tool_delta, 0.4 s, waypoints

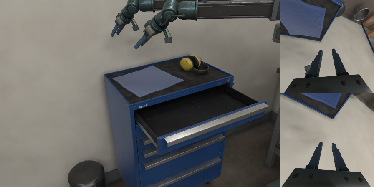R -162 316 1345, -50 68 53, -70 5 -72, 32. L -23 314 1077, -55 68 48, -62 4 -78, 32. Camera 1568, -3 47 88, 100 6 0

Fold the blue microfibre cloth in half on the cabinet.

R474515512500494508500 L465478524500493506500
